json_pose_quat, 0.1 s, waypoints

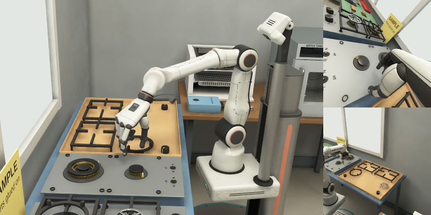R 532 177 913, 1 2 -100, 80 61 2, 49, tips 21 18 177, 22 114 178, 9 62 105, -14 57 94, -30 55 84. Base. Camera 693 1607 1676, -17 -91 -38, -98 17 3
{"arm": {"position": [0.532, 0.177, 0.913], "rotation": [0.003, 0.444, 0.896, 0.010], "gripper": 0.049, "thumb": [0.021, 0.018, 0.177], "index": [0.022, 0.114, 0.178], "middle": [0.009, 0.062, 0.105], "ring": [-0.014, 0.057, 0.094], "little": [-0.030, 0.055, 0.084]}, "base": [0.000, 0.000, 0.000]}

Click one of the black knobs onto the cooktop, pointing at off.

{"arm": {"position": [0.523, 0.128, 0.913], "rotation": [0.005, 0.460, 0.888, 0.001], "gripper": 0.032, "thumb": [0.021, 0.030, 0.177], "index": [0.021, 0.102, 0.178]}, "base": [0.000, 0.001, 0.000]}
